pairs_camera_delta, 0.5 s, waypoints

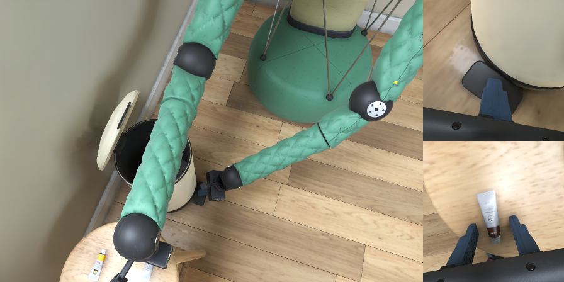R -149 289 802, -3 51 86, -95 -27 13, 48. L -40 207 1309, -58 38 72, -11 -91 39, 0. Camera 1314, 0 -40 -92

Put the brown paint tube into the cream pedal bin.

R: position x=+0 y=+0 z=-1 grip=-34 | L: position x=+0 y=+2 z=+5 rotation rx=-0.1 ry=+0.1 rz=-0.2
